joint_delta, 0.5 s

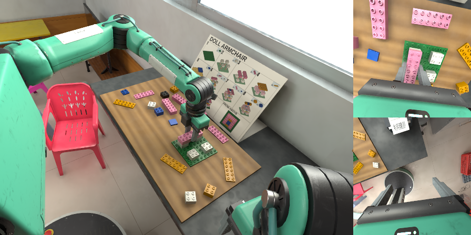R joints 114 69 -91 122 -71 104 -125, 441 -334 268, 0 0 -100, 0 -100 0, 110. L joints 92 29 -101 97 90 -80 78, 589 100 54, 1 0 -100, 17 -98 0, 31. Torso joints 606. Base. Camera 288 -346 642, 34 64 -69, 92 -39 8

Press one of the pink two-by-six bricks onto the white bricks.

R502501501501501501501500 L501501501503499498502515 B500500500
